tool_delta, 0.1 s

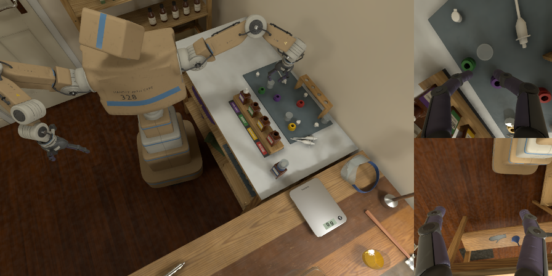R -619 959 381, 0 100 0, 97 0 25, 126, tips 0 -74 146, 0 74 147. L 368 1037 857, -15 98 8, 99 16 -2, 35, tips 0 26 146, 0 -26 147. Base. Camera 1145, -1 90 43, 100 1 0

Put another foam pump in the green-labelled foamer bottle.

R500500500 L525550515483521473501t500500500i500500500 B500500500
